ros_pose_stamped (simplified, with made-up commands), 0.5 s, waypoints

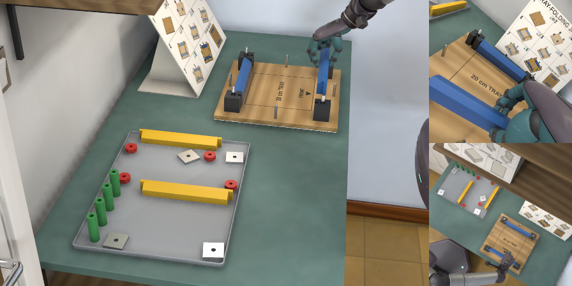R 369 -505 915, 1 0 -100, 100 -2 1, 21, tips 14 29 124, 24 64 126, 7 65 125, -10 43 56, -22 42 51. Base. Camera 391 1155 1755, 15 -81 -57, -98 -18 0
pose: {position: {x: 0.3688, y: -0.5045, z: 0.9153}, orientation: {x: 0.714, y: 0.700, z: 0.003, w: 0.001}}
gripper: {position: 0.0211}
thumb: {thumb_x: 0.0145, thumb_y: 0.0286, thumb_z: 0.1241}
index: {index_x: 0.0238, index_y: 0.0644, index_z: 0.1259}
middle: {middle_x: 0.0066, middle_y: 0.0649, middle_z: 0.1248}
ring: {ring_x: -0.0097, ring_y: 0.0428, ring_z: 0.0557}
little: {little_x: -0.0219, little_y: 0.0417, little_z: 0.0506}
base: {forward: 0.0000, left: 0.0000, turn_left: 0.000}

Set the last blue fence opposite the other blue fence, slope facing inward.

pose: {position: {x: 0.3689, y: -0.5028, z: 0.8978}, orientation: {x: 0.718, y: 0.696, z: 0.009, w: 0.002}}
gripper: {position: 0.0066}
thumb: {thumb_x: 0.0178, thumb_y: 0.0555, thumb_z: 0.1138}
index: {index_x: 0.0213, index_y: 0.0475, index_z: 0.1199}
middle: {middle_x: 0.0058, middle_y: 0.0521, middle_z: 0.1198}
ring: {ring_x: -0.0098, ring_y: 0.0430, ring_z: 0.0557}
little: {little_x: -0.0212, little_y: 0.0409, little_z: 0.0513}
base: {forward: 0.0000, left: 0.0001, turn_left: 0.000}
